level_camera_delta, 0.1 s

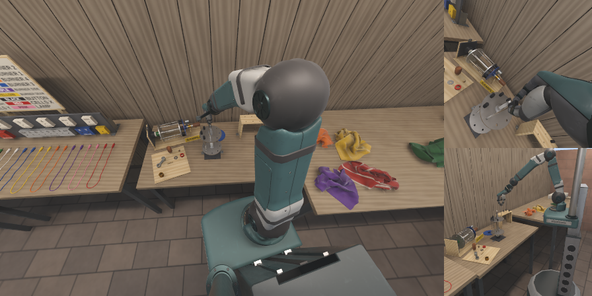R -69 546 560, -1 100 3, -37 -3 93, 2, tips 16 35 124, 16 58 125, 7 45 63. Camera 926, 0 82 58, 100 0 0

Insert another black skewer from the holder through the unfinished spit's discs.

R500532500500500500498t501511496i502490496m500499501
